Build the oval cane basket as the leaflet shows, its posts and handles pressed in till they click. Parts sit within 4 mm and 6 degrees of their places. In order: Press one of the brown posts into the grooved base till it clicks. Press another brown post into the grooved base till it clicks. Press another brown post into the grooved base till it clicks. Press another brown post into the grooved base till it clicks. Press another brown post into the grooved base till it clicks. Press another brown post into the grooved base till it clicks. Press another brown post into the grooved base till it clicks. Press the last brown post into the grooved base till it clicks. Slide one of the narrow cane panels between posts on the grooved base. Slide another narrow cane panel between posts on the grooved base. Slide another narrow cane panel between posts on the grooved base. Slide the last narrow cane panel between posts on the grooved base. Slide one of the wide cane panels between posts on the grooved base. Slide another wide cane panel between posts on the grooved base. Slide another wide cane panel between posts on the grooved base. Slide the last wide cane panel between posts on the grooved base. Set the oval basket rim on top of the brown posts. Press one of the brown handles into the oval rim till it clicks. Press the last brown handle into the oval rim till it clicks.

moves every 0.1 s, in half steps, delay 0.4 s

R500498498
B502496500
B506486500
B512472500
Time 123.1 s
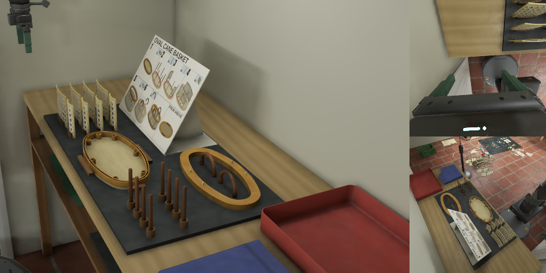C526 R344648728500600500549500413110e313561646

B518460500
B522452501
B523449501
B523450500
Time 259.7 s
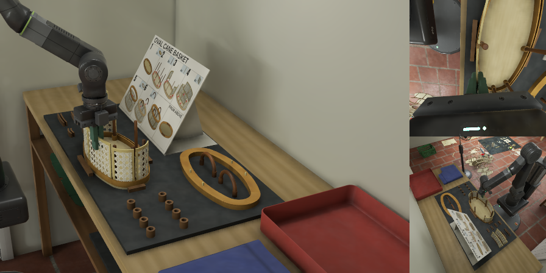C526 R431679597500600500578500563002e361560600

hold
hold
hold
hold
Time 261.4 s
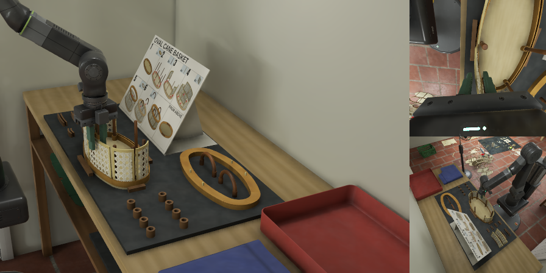C526 R432676597500600499578500563024e361560600

R472494612500506500500
R469502614500506500500
R469506616502506500500
R469506616502508500500
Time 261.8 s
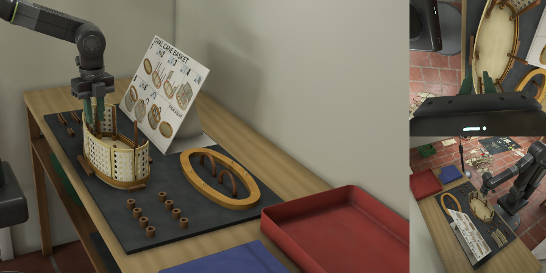C526 R428661609501600500579500561024e348558598

R469506614502508502500
R469506614502508502500
R469506616502508500500
R469508616502506500500
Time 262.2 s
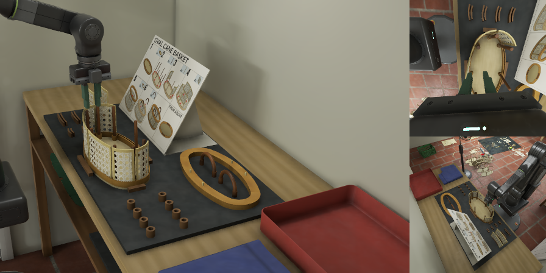C526 R422661634501600499582500557024e347558599

R469506614502506500500
R469506614502508500500
R469506614502506500500
R470508612502506502500
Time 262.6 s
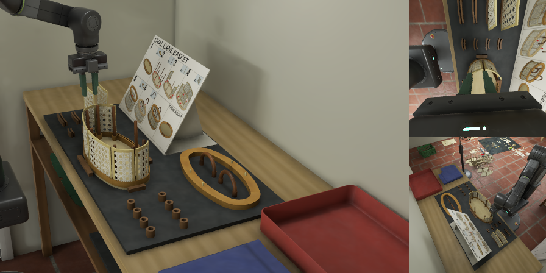C526 R415662659501600499585500552024e352559606

R472512600
R478518583502502500500
R488524549
R497526518
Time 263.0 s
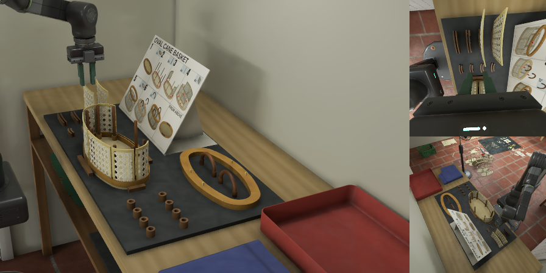C526 R408663684501600499588500548024e356561619

R500518500
hold
hold
hold
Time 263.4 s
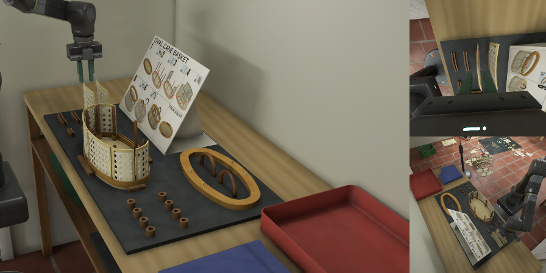C526 R404667699500600499588500547024e358565631

hold
hold
hold
R500498496
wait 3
R498518498
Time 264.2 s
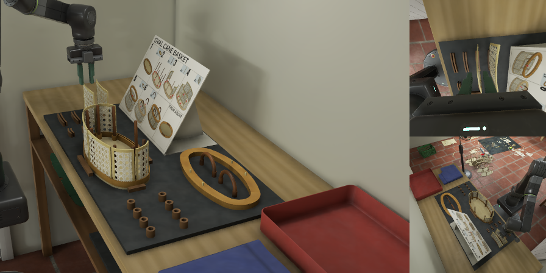C526 R404669699500600500588500547024e358565632

R498536498
R500546498
R500546496
R500538498
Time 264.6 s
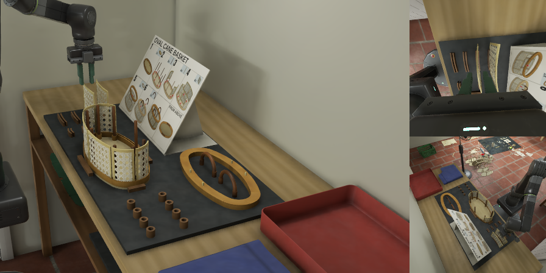C526 R404669699500600500588500547024e358565632

R500526498
hold
hold
R498498498
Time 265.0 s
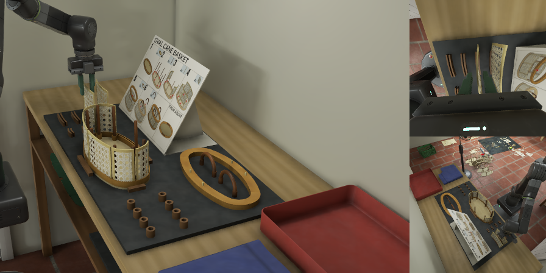C526 R404679699500600500588500547024e360567636

hold
R500500498500502500476
hold
hold
hold
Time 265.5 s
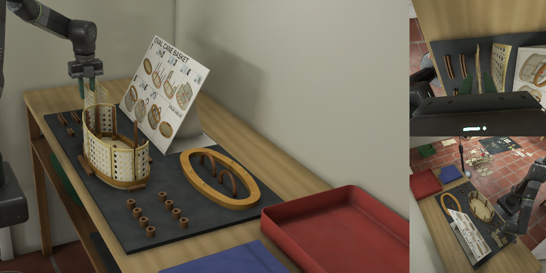C526 R404682699500600500588500547024e361568638

hold
hold
hold
hold
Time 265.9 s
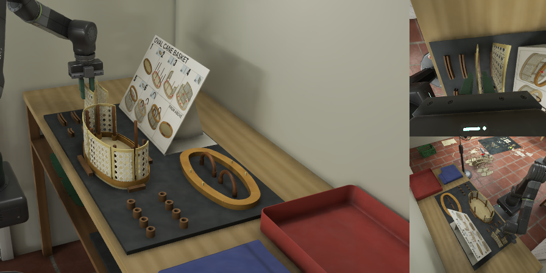C526 R404682699500600500589500546010e361568638

R500470498
R500440498502502500500
R498416498502522500500
R498400498500548500500
R498388498500566500500
R500388496500578500500
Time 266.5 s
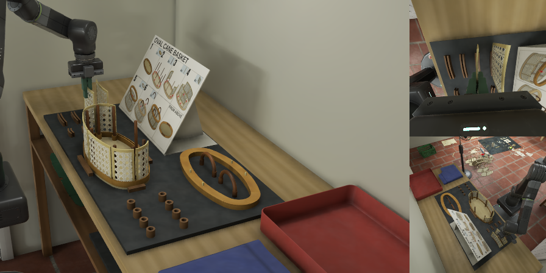C526 R404680699500600499589500546002e361568637

R505396490500582500500
R511406485500584502500
R527426466500586502500
R540450447500584500500
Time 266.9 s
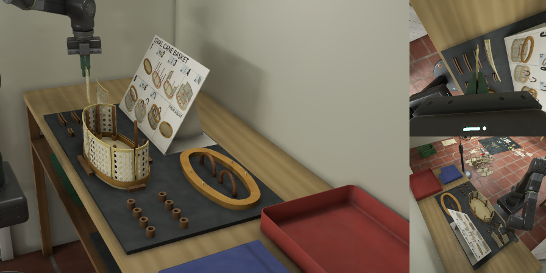C526 R404658699500600500599500516002e357564628

R549476435500584500500
R551494434500584500500
R553502432500584500500
R553502432500584500500
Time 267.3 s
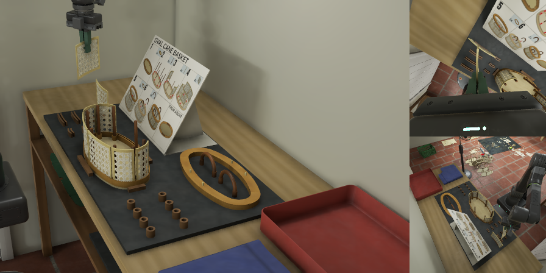C526 R407638695500600500588500453002e355562621

R553502430498584500500
R555502428498584500500
R558502424500584500500
R560504420500584500500
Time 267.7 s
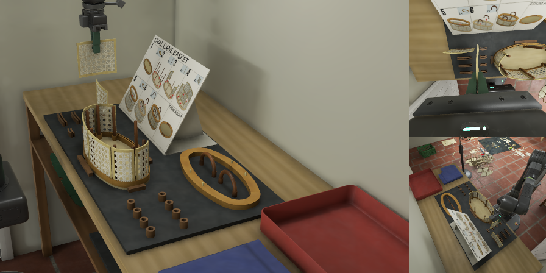C526 R419635681500600501542501409002e356560615

R564508417500582498500
R567518415498578498500
R555546428498562500500
R542580447500542500500
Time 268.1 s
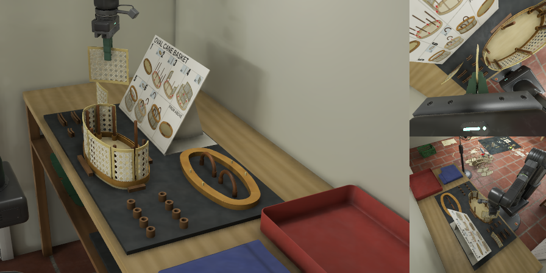C526 R431636665499600500478500402002e358560611

R522602472500522498500
R505610490
R498602500
R498586502
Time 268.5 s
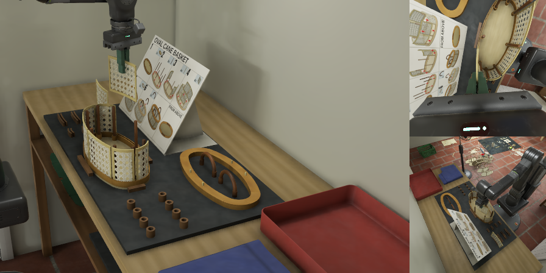C526 R445641647499600501428500430002e363561610

R498560502
R498538500500500500500
R498518500
hold
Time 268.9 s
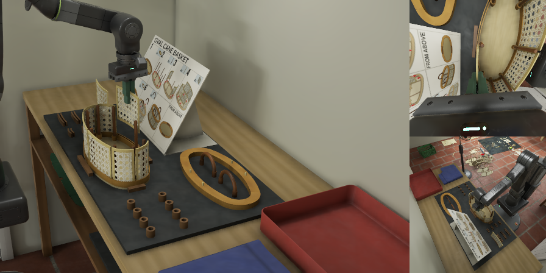C526 R448665644500600500422500438002e371563614

hold
hold
hold
hold
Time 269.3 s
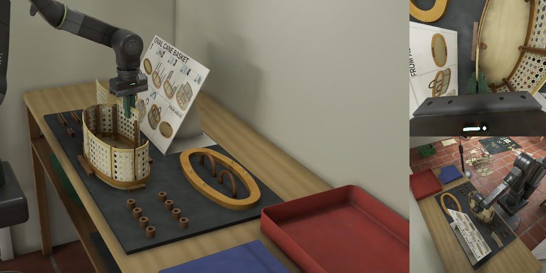C526 R448675644500600500422500438002e376565617

R496498500
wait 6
R500500500
R498504500
R498508500
R498510500
R498510498
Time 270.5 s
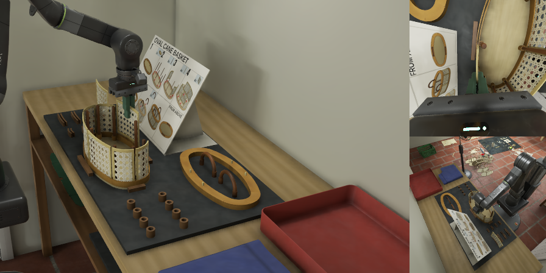C526 R448674644500600500422500438002e375565617

R498510498
R498510500
R498510500
R500508500
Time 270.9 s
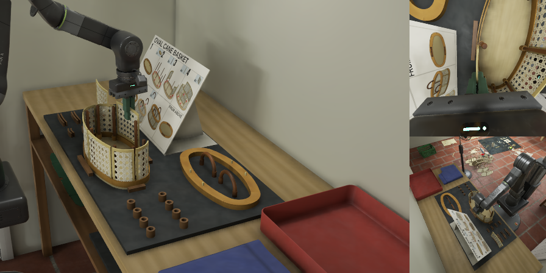C526 R448676644500600500422500438002e376565617

R500508498
R498510498
hold
R498502500
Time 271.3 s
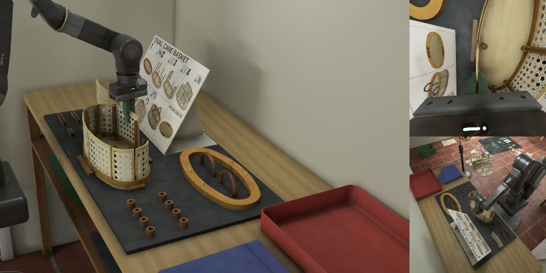C526 R448679644500600500422500438002e377566618

hold
hold
hold
hold
